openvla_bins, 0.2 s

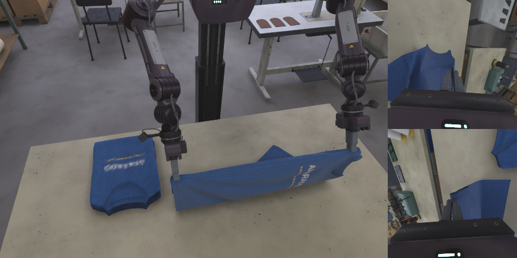R -58 154 863, 11 97 22, -14 -20 97, 3. L 557 66 936, 11 97 21, 14 20 -97, 5. Base. Camera 1000, -1 -68 -73

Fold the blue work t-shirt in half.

127 127 133 128 128 128 6 127 127 134 128 128 128 8 128 128 128
